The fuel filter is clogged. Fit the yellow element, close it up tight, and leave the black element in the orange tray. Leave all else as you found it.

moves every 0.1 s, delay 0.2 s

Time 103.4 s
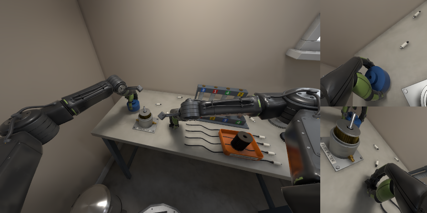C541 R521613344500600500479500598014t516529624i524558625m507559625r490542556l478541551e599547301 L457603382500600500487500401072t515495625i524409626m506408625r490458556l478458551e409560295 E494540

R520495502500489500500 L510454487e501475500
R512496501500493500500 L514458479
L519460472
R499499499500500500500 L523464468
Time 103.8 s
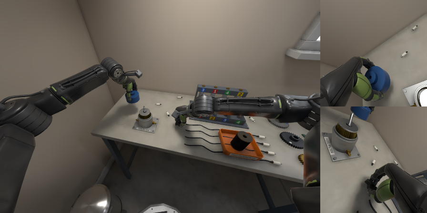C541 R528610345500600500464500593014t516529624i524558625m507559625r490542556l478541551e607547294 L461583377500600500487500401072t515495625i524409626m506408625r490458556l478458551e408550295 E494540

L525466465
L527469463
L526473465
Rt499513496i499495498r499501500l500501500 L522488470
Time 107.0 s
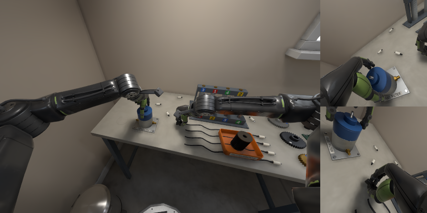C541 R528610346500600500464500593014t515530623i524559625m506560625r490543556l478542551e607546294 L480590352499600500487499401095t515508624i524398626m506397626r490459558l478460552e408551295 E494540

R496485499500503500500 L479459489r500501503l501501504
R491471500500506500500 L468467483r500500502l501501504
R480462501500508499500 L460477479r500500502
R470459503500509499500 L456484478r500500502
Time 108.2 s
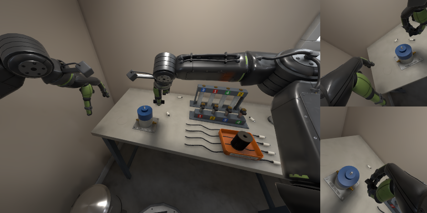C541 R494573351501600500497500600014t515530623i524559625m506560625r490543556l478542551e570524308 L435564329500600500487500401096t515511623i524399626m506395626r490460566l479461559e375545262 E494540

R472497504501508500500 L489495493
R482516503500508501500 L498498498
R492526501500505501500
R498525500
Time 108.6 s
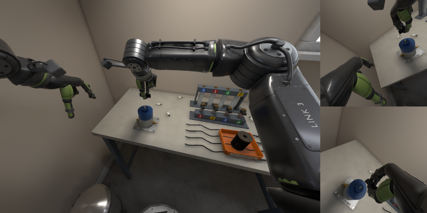C541 R481572353500600500510500599014t515530623i524559625m506560625r490543556l478542551e554522309 L428562325500600500487500401096t515511623i524399626m506395626r490460566l479461559e373546256 E494540

R500515498501501500500t499511497i499494498
R500504498
R500499498500500500500 L501498498
hold
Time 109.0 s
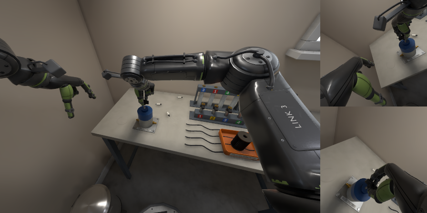C541 R480579353500600500513500599014t515530623i524558625m506560625r490543556l478542551e552526310 L428562325500600500487500401096t515511623i524399626m506395626r490460566l479461559e373546256 E494540

hold
hold
R502498500 L502499500
R503498500 L503499500
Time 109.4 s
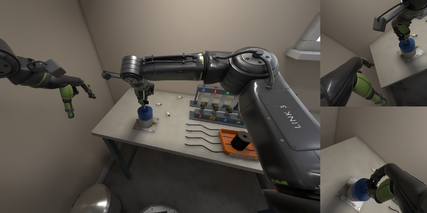C541 R480579353500600500512500599014t514530623i524558625m506560625r490543556l478542551e552526310 L428562325500600500487500401096t515511623i524399626m506395626r490460566l479461559e373546256 E494540

hold
hold
hold
R501505499
R501511499
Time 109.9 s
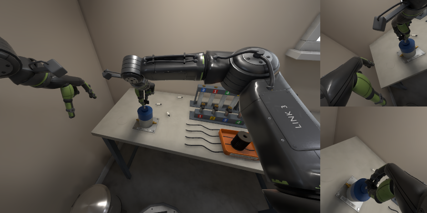C541 R480579353500600500512500599014t514530623i524558625m506560625r490543556l478542551e552526310 L428562325500600500487500401096t515511623i524399626m506395626r490460566l479461559e373546256 E494540

R501511499
R501508499
R501507499
R502506499500502500500e497500500
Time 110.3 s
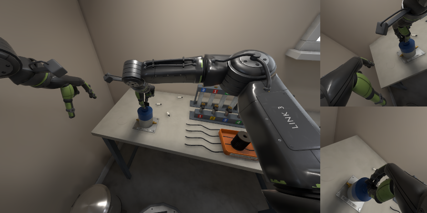C541 R480583353500600500512500599014t514530623i524558625m506560625r490543556l478542551e552528311 L429562325500600500487500401096t515511623i524399626m506395626r490460566l479461559e373546256 E494540

R502503499500514500500
R501500498500524500500
R501500498500518500500t502514496i499494498m500491496
Rt503516496i499493498m500490496
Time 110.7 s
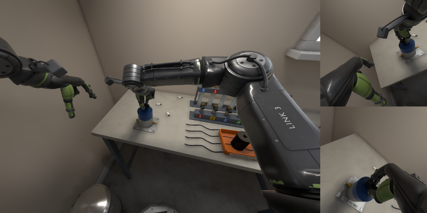C541 R480585353500600500526500597014t513530623i524558625m506560625r490543556l478542551e547528311 L428562325500600500487500401096t515511623i524399626m506395626r490460566l479461559e373546256 E494540

Rt504518495i498493497m499488495
R501500498500500500500m499488495
R501500499t502513496i499494498m499491496
Rt500504499i500497500m501497499
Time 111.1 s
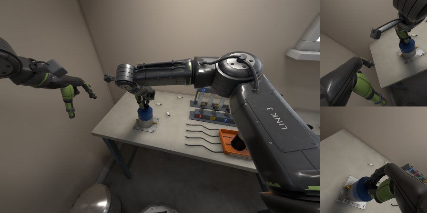C541 R480585353500600500536500593014t514531624i524558625m506560625r490543556l478542551e546528310 L429562325500600500487500401096t515511623i524399626m506395626r490460566l479461559e373546256 E494540

R502500500t499499500i501501500m501501500
R503500503t499497500i500503500m501503500
R504499505t500495500i500505500m500505500
R505498508t501483500i500520500m500518500r500498504l501498502
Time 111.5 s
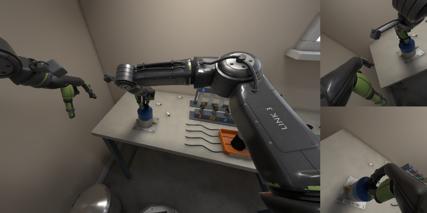C541 R480585353500600500536500593018t513528624i525559625m507562625r490543556l478542551e546529311 L429562325500600500487500401096t515511623i524399626m506395626r490460566l479461559e373546256 E494540

R504498511t502470499i500529500m500527500r500499504l500499503
R499498513500498500500t502466497i499528500m500526500r500498507l500499504
R492498514500495500500t501482499l500499503
R490498517500494501500t500499500r500500504l501498504
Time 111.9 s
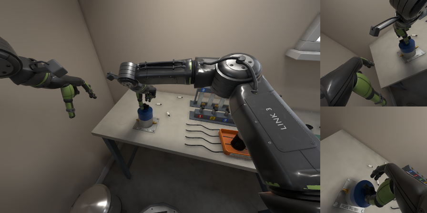C541 R481585358501600500535500594074t515498624i524587626m507588625r490541560l478541554e545530311 L429562326500600500487500401096t515511623i524399626m506395626r490460566l479461559e373546256 E494540

R493499519500493501500t500507502i500502500r500500502
R502499520501492500500t500506501r500500502l501499503e500503501
R511499519501491500500e509502502
R520499511501491501500t500504500r500500501e522500503
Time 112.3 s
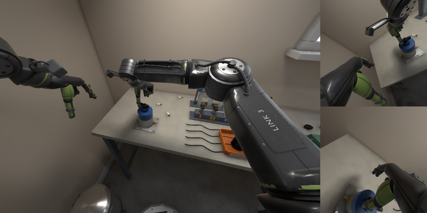C541 R478585366500600499525501597084t515496624i524594625m507594625r490540565l479539558e543532311 L429562325500600500487500401096t515511623i524399626m506395626r490460566l479461559e373546256 E494540

R524499500500491501500t499505500l500501501
R521499488500491500500t496505500
R513499478500491500500t493502500
R499499472500490500500t492498500
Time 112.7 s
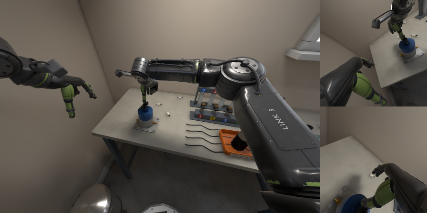C541 R486585368500600500512500599076t520503624i524594625m507594625r490540566l478539560e554531312 L429562325500600500487500401096t515511623i524399626m506395626r490460566l479461559e373546256 E494540

R486499474500490500500t494495500
R475499484500490500500t497494500
R471499496500491500500t501494500e479501500
R474500509500491500500t504495500
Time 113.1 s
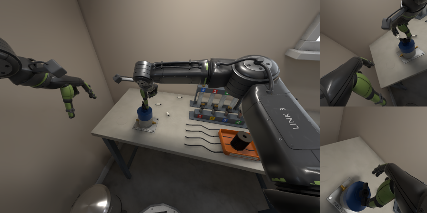C541 R480585359500600500498500600077t509502625i524594625m507594625r490540566l478539560e555531312 L428562325499600500487500401096t515511623i524399626m506395626r490460566l479461559e372546256 E494540

R482499519500491500500t506498500
R496499523500491501500t506501500
R508499522500491501500t505503500
R519499514501492501500t503505500
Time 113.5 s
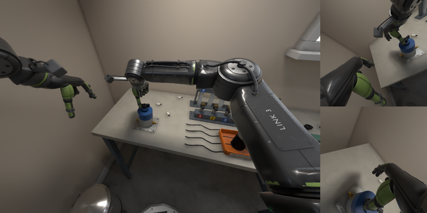C541 R473585366501600500484501599085t514494624i524594625m507594625r490540566l478539560e549533313 L429562326500600500487500401096t515511623i524399626m506395626r490460566l479461559e373546257 E494540

R523499503501491500500t500506501
R522499490500491500500t496504501
R517500479500491500500t493501500e526496498
R504500472500490500500t493495499
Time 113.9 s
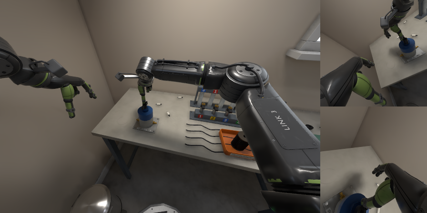C541 R480585368500600500471500596074t521505625i524594625m507594625r490540566l478539560e559535313 L429562325500600500487500401096t515511623i524399626m506395626r490460566l479461559e373546256 E494540

R491500470500490500500t495492499
R479500478499491500500t499491499
R472500489499491500500t502492499
R473499503500491500500
